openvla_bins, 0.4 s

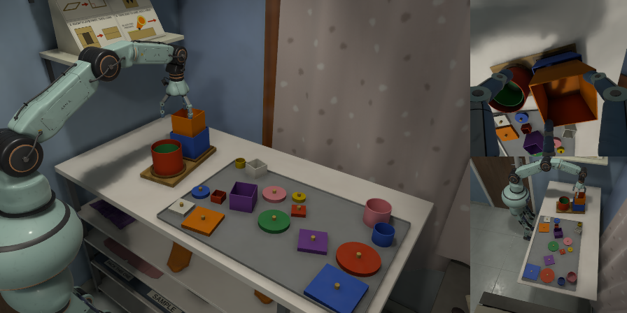R -238 -187 1604, 0 86 51, 96 -14 25, 123, tips 0 -71 147, 59 35 147, -59 35 147. Base. Camera 862, -2 -86 -51

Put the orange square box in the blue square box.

129 165 150 128 128 128 254 128 128 128 128 127 128 128 128 128 128 128 128
